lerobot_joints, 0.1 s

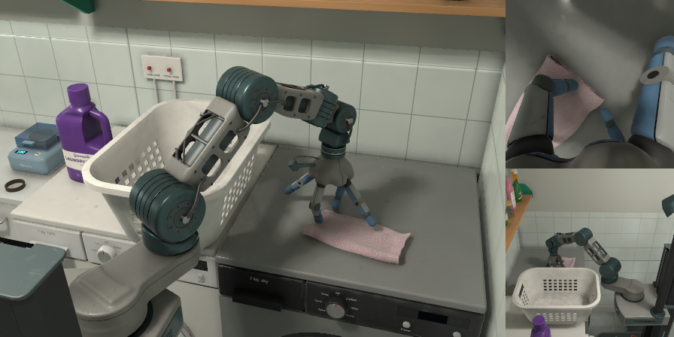R joints 22 10 43 80 2 61 -15, 583 -312 21, -7 2 -100, 94 -34 -8, 62, tips 0 -40 157, 124 0 138, 0 40 157, -124 0 138. Torso joints 579. Camera -529 -492 811, 81 28 -51, 31 -95 -3
{"j1.pos": 22.5, "j2.pos": 10.4, "j3.pos": 43.0, "j4.pos": 80.1, "j5.pos": 2.4, "j6.pos": 61.3, "j7.pos": -15.0, "grip.pos": 38, "thumb_x.pos": 0.0, "thumb_y.pos": -40.3, "thumb_z.pos": 157.4, "index_x.pos": 124.0, "index_y.pos": 0.0, "index_z.pos": 138.1, "middle_x.pos": 0.0, "middle_y.pos": 40.4, "middle_z.pos": 157.3, "ring_x.pos": -123.9, "ring_y.pos": 0.0, "ring_z.pos": 138.3, "t1.pos": 578.7}

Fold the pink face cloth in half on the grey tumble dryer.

{"j1.pos": 22.5, "j2.pos": 10.4, "j3.pos": 42.8, "j4.pos": 80.4, "j5.pos": 2.4, "j6.pos": 61.2, "j7.pos": -15.0, "grip.pos": 26, "thumb_x.pos": 0.0, "thumb_y.pos": -28.3, "thumb_z.pos": 157.4, "index_x.pos": 123.6, "index_y.pos": 0.0, "index_z.pos": 138.3, "middle_x.pos": 0.0, "middle_y.pos": 28.4, "middle_z.pos": 157.3, "ring_x.pos": -124.6, "ring_y.pos": 0.0, "ring_z.pos": 137.9, "t1.pos": 578.5}
